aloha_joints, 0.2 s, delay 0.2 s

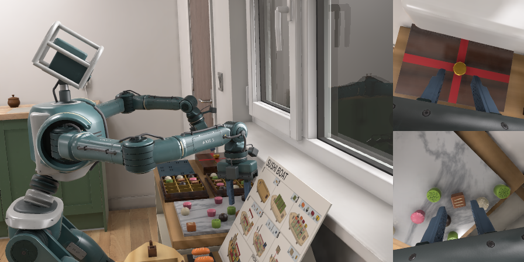R joints 89 50 -84 76 85 -93 -28, 550 -348 65, 4 -3 -100, 80 -59 5, 42. L joints 100 58 -100 93 80 -69 37, 576 332 90, 42 1 -91, 1 -100 0, 46. Torso joints 279. Base. Camera 249 -1777 544, 12 98 -18, 99 -13 -5
[1.753, 1.014, -1.744, 1.616, 1.404, -1.196, 0.652, 0.42, 1.545, 0.875, -1.467, 1.332, 1.488, -1.625, -0.482, 0.38, 0.279, 0.000, 0.000, 0.000]

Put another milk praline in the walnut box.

[1.755, 1.014, -1.743, 1.616, 1.405, -1.198, 0.652, 0.42, 1.540, 0.874, -1.510, 1.329, 1.496, -1.579, -0.489, 0.35, 0.278, 0.000, 0.000, 0.000]
